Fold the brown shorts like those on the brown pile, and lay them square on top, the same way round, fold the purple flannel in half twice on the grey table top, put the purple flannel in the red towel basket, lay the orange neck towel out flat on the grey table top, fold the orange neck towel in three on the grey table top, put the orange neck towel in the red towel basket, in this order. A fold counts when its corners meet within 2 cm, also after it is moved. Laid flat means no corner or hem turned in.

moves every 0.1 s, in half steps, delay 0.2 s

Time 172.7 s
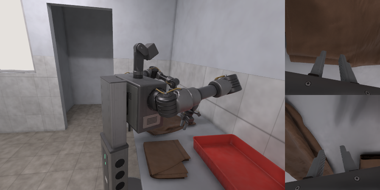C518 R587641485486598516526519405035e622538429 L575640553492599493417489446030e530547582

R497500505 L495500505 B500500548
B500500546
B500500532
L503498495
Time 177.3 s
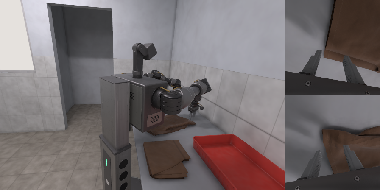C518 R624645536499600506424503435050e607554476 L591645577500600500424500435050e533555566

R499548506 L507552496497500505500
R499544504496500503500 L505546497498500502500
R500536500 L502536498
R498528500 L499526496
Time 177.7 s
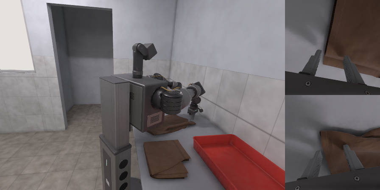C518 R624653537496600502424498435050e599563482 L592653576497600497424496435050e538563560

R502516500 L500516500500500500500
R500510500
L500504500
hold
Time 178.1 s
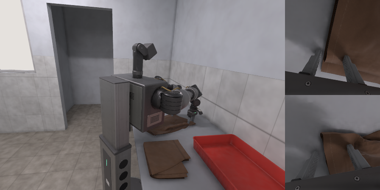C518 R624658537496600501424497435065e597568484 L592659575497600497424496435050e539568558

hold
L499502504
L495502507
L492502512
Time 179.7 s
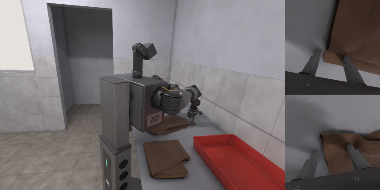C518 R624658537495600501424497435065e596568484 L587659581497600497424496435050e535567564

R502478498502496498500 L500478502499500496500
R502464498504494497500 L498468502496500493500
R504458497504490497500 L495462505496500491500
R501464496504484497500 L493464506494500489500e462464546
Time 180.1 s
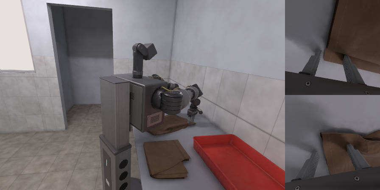C518 R624656537496600501425498433065e598566484 L587657582498600497424497435050e533565566

R503476495503474495500 L492470510490500490500
R503484495503466495495 L490474512488500490500
R507488493503462495500 L487480515488500490500
R508488490502460498500 L487478517489500488500
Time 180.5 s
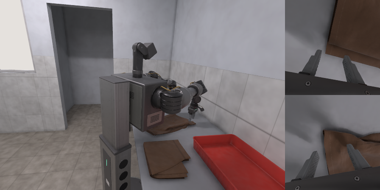C518 R624650537499600503435502424065e603559480 L586650583505600492424498435050e527558574

R508490490502460498500 L484480520489500488500
R508492490504460497495e518490480 L484482520487500488500
R506494491504460497500e520492480 L484486520488500490500
R508494490504460497500e515492483 L484488520488500490500
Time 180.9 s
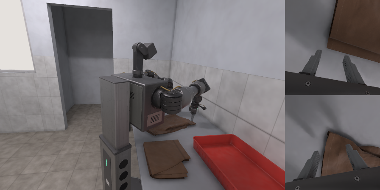C518 R626648535500600505457504410055e605554477 L583646587513598485424500435050e518556582

R509494492504462497500e513492485 L486486519490500490500
R506500491501462496496e514496487 L483492518489500488500
R504500491501462496500 L487496517490500490500
R505498495501460496500 L489494516490500492500
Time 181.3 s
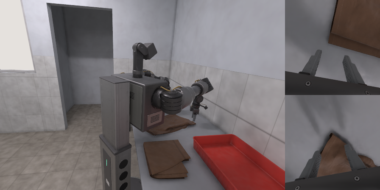C518 R628647533500600507482507402051e609552474 L580644590519595477424500435050e511556588

R505502495501460496500e507500493 L489496515491500494500
R505504493499460496500 L489496515490500492500
R505504493499462496500e509504492 L489496515490500492500
R503504495500462498500 L489496515493500493500
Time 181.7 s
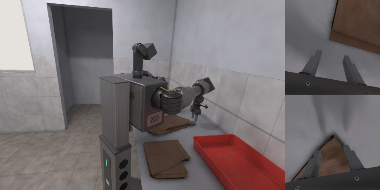C518 R628647532501600508510508401051e610552472 L578643594525592471424500435050e505558591

R503506495502460498500 L489496515493500493500
R503508495501460496500e503506495 L490496512493500493500
R505510493501460496500e507510493 L490498512493498493500
R502510498499460496500e505512497 L493498507493500493500
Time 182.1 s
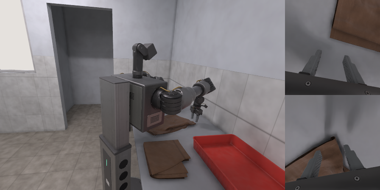C518 R629648531501600508536507407051e611552471 L576642596529589466424500435050e501559594

R504510497499462496500 L495498507493500493500
R502514500499464496493 L496498503493500493500
R502520500500476498500 L498498502495500495500
R500528500500488498500
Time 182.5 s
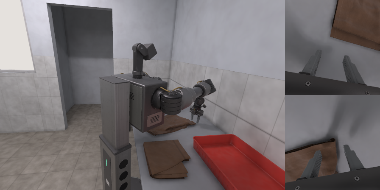C518 R630650530502600508559506419051e612554470 L575642598533586462424500435050e498561595

R500536500
R500538500e499538504
R500530500e500540500
R500520500
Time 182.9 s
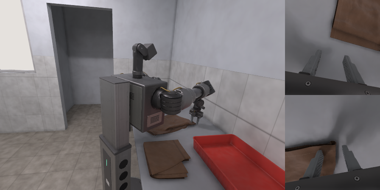C518 R630656530502600508566505425044e611557471 L574642598535585460424500435050e496561596

hold
L500500498
R500504500
R500504500500500500500 L502500500
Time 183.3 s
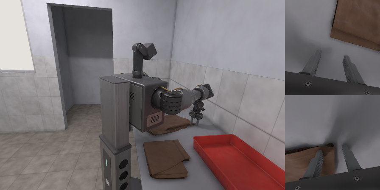C518 R630659530502600508565505424044e611562471 L574641598535585460424500435050e496561596

hold
hold
R498504502500500500491
R498504502500500500483
R497504505
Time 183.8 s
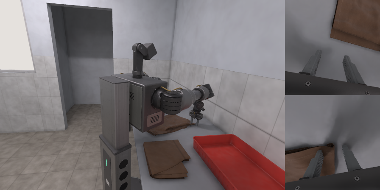C518 R630659530502600509565505424044e611562471 L574641598535585460424500435050e497561596

R496504503500500500480
R496504503
R498504500498500498491
R496504503
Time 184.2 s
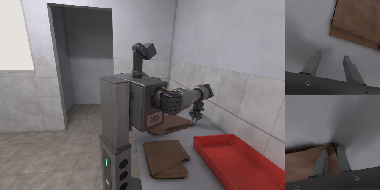C518 R629659531501600509565506425018e611562471 L574641598535585460424500435050e497561596

R497504505500500500494
R495506505500500500494
hold
R496508503
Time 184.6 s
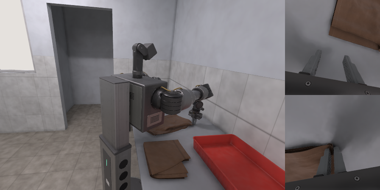C518 R629658532502600509565505424007e610562472 L574641598535585460424500435050e497561596

hold
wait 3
R498504502
R496500503
R496490503502500502500
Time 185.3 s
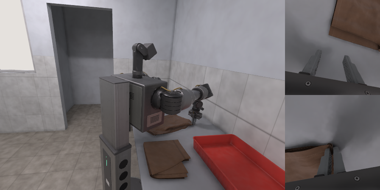C518 R629658532502600509565505424006e610562472 L574641598535585460424500435050e497561596

R495478505504500501490
R495464505504500501500
R491454508506500499500
R484446513508500500500
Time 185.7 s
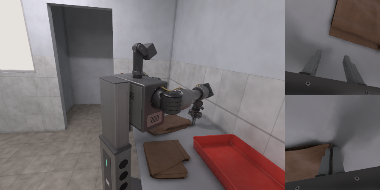C518 R628656533502599510565506425003e611561471 L574642598535585460424500435050e497561596

R479442518510500500500
R478444521511500502500
R478450521509500502500
R481462518506500501500
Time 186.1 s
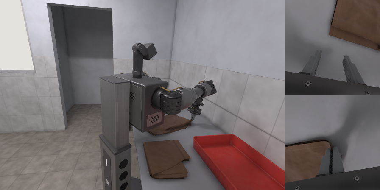C518 R626646535502599515565510425003e613554468 L574641598535585460424500435050e497561596

R486476513
R493488506
hold
hold
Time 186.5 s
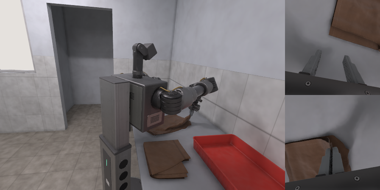C518 R622639539502598519565513426003e614549467 L574642598535585460424500435050e497561596

hold
hold
hold
hold
R500500500
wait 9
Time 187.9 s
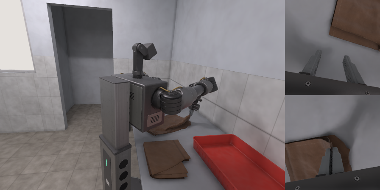C518 R622638539502598519565513426003e613549468 L575642598535585460424500435050e497561596

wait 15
R496492503502500502500
R491482508505500503500
R483464518509500502500
R473450526511498504500
R464436536513498505500
R459430541516500507500
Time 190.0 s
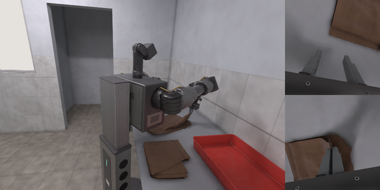C518 R621635540500598522565516426003e614547467 L575642598535585460424500435050e497561596

R456430544516500507500
R456434546516500507500
R452438546518498507500
R453444548518498509500
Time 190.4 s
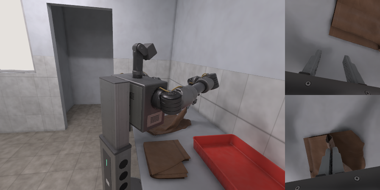C518 R613622548497595531565526428003e613542466 L574642598535585460424500435050e497561596

R449448549518498509500
R447450551518498509500e488488511
R444454554520498508500e488490511
R444456554520500510500
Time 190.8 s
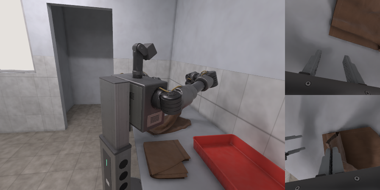C518 R604611557492591541564537432003e612539467 L575642598535585460424500435050e497561596

R445462552518500511500
R449464551518498511500
R452468546516498509500
R454472544514498507500
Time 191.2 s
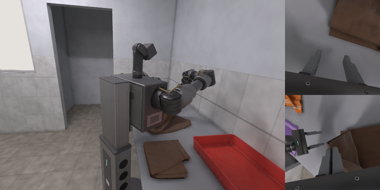C518 R593603567486584552562549438003e609538469 L574642598535585460424500435050e497561596

R457472541511500506500
R459474539511500506500
R462478534511500506500
R469484527509498506500
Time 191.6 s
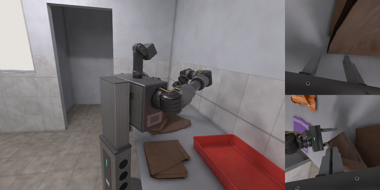C518 R584597576481578559559557443003e606539473 L575642598535585460424500435050e497561596

R477490519507498505500
R486492511505500503500
hold
R498498502502500502500
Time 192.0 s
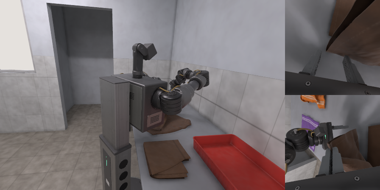C518 R578594582478574564558562447003e603540476 L575642598535585460424500435050e497561596

R500500500
hold
hold
hold
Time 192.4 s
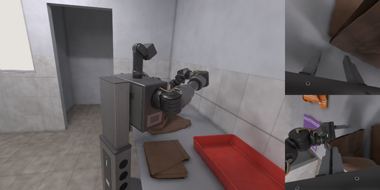C518 R577593583478573565557564448003e603540476 L574642598535585460424500435050e497561596

hold
hold
hold
hold
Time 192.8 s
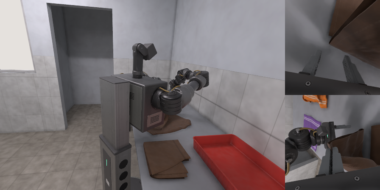C518 R577593583478573565557564448003e603540476 L574642598535585460424500435050e497561596

hold
hold
hold
hold
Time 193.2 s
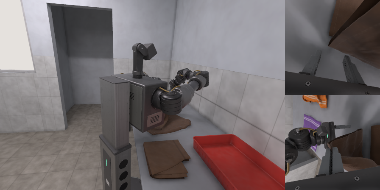C518 R577593583478573565557564448003e603540476 L575642598535585460424500435050e497561596

hold
hold
hold
hold
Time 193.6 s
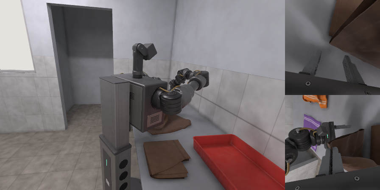C518 R577593583478573565557564448003e603540476 L575642598535585460424500435050e497561596

hold
R502502498
R502506498500500500500
R505512497498500498500
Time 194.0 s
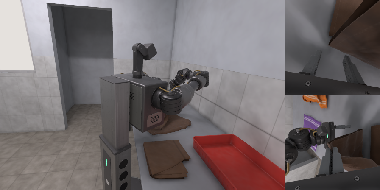C518 R577593583478573565557564448003e603540476 L575642598535585460424500435050e497561596

R509516494496500499500
R512520489496500499500
R516524487496500499500
R519526484495500497500
